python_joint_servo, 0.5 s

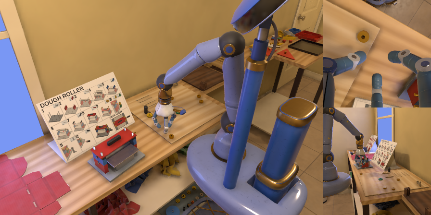R joints -25 4 3 131 0 45 -59, 338 147 95, 0 1 -100, 7 100 1, 40, tips 0 -28 147, 24 14 147, -25 14 146. Torso joints 516. Base. Camera -395 796 909, 62 -53 -58, -66 -75 -1
arm.servo_j([-0.434, 0.070, 0.046, 2.289, 0.007, 0.782, -1.029])
arm.gripper.move(0.040)
arm.move_thumb(0.000, -0.028, 0.147)
arm.move_index(0.024, 0.014, 0.147)
arm.move_middle(-0.025, 0.014, 0.146)
torso.move(0.516)
base.move(0.000, 0.000, 0.000)

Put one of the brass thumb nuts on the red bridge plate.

arm.servo_j([-0.373, 0.064, 0.019, 2.400, -0.002, 0.669, -1.308])
